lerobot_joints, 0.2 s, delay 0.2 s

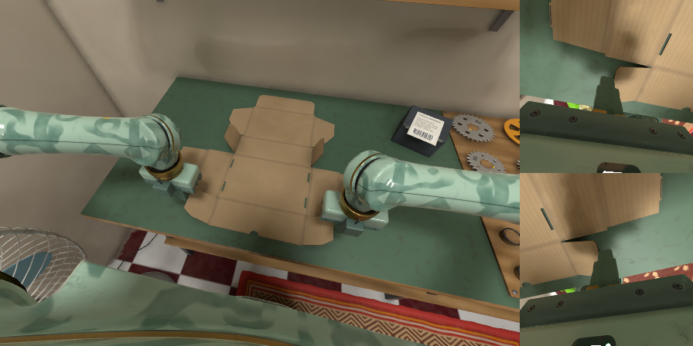R joints 76 37 -95 125 99 -106 124, 344 -128 46, 1 -3 -100, -2 -100 3, 0. L joints 79 61 -98 129 95 -94 98, 348 253 46, 0 3 -100, -2 -100 -3, 0. Torso joints 324. Base. Head 12 57. Camera 140 15 530, 54 11 -84, 21 -98 0
{"right_j1.pos": 75.9, "right_j2.pos": 37.2, "right_j3.pos": -94.6, "right_j4.pos": 125.3, "right_j5.pos": 98.9, "right_j6.pos": -106.4, "right_j7.pos": 124.5, "right_grip.pos": 0, "left_j1.pos": 79.3, "left_j2.pos": 61.5, "left_j3.pos": -98.1, "left_j4.pos": 129.5, "left_j5.pos": 95.1, "left_j6.pos": -94.3, "left_j7.pos": 98.3, "left_grip.pos": 0, "t1.pos": 324.2, "forward.pos": 0.0, "left.pos": 0.0, "turn_left.pos": 0.0, "pan.pos": 11.9, "tilt.pos": 56.6}

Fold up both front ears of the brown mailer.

{"right_j1.pos": 77.2, "right_j2.pos": 36.4, "right_j3.pos": -91.0, "right_j4.pos": 127.0, "right_j5.pos": 100.6, "right_j6.pos": -103.3, "right_j7.pos": 124.0, "right_grip.pos": 0, "left_j1.pos": 81.1, "left_j2.pos": 61.5, "left_j3.pos": -95.0, "left_j4.pos": 131.5, "left_j5.pos": 99.8, "left_j6.pos": -91.6, "left_j7.pos": 97.5, "left_grip.pos": 0, "t1.pos": 323.9, "forward.pos": 0.1, "left.pos": 0.0, "turn_left.pos": 0.0, "pan.pos": 12.0, "tilt.pos": 56.6}
